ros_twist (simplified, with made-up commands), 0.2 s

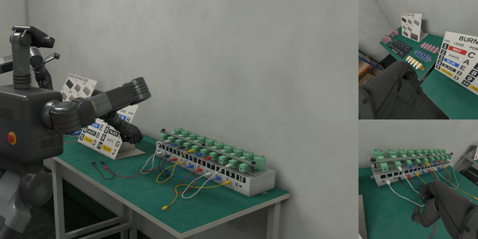R 538 -64 129, 34 14 -93, 41 -91 1, 11, tips 17 28 106, 18 66 108, 6 43 74, -10 40 66, -22 40 59. L 473 428 321, 14 -26 -96, -65 -75 10, 13, tips 17 -27 107, 17 -67 108, 7 -43 74, -10 -40 66, -22 -40 59. Base. Camera -1015 -1475 776, 78 57 -25, 59 -80 1

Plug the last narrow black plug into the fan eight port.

right_twist: {linear: {x: -0.054, y: 0.209, z: -0.003}, angular: {x: 0.04, y: -0.05, z: 0.88}}
right_gripper: {position: 0.012}
right_thumb: {thumb_x: 0.000, thumb_y: 0.000, thumb_z: 0.000}
right_index: {index_x: 0.000, index_y: 0.000, index_z: 0.000}
right_middle: {middle_x: 0.000, middle_y: 0.000, middle_z: 0.000}
right_ring: {ring_x: 0.000, ring_y: 0.000, ring_z: 0.000}
right_little: {little_x: 0.000, little_y: 0.000, little_z: 0.000}
left_twist: {linear: {x: 0.000, y: 0.000, z: 0.000}, angular: {x: 0.00, y: 0.00, z: 0.00}}
left_gripper: {position: 0.013}
left_thumb: {thumb_x: 0.000, thumb_y: 0.000, thumb_z: 0.000}
left_index: {index_x: 0.000, index_y: 0.000, index_z: 0.000}
left_middle: {middle_x: 0.000, middle_y: 0.000, middle_z: 0.000}
left_ring: {ring_x: 0.000, ring_y: 0.000, ring_z: 0.000}
left_little: {little_x: 0.000, little_y: 0.000, little_z: 0.000}
cmd_vel: {linear: {x: 0.000, y: 0.000}, angular: {z: 0.00}}
